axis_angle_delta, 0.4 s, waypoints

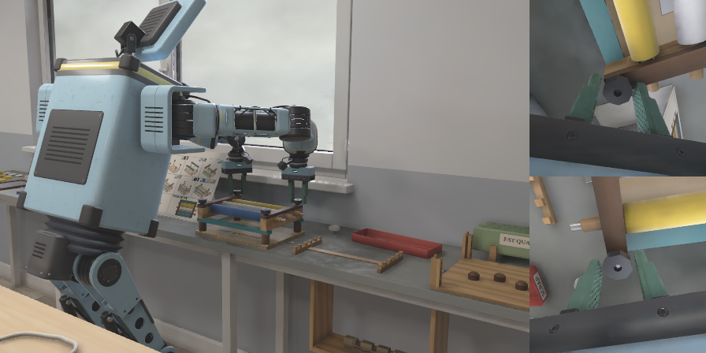R 582 -288 891, 0 -1 -100, -9 100 -1, 39. L 581 -9 889, 0 0 -100, -84 54 0, 39. Base. Camera -989 -1291 1274, 80 58 -16, 59 -81 1

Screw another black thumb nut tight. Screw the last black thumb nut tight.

right position: 0.0 0.0 0.0; rotation: -0.01 0.01 1.00 48.3
left position: 0.0 0.0 0.0; rotation: -0.01 0.00 1.00 34.3
base: 0.0 0.0 0.0
